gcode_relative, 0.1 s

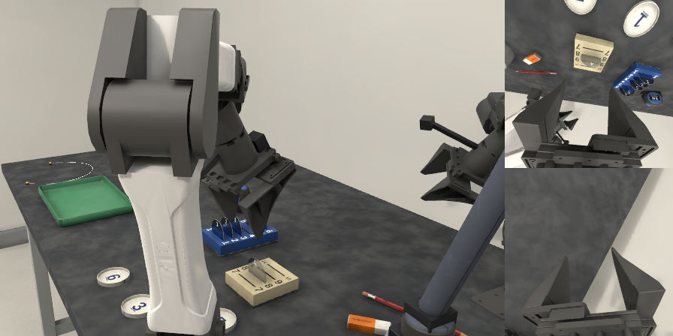R 313 -312 915, 61 13 -79, 68 -60 42, 75. L 263 132 932, 7 -47 -88, 99 15 0, 75. Camera -350 423 1241, 85 -43 -31, -44 -90 1

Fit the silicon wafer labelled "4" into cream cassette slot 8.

M2
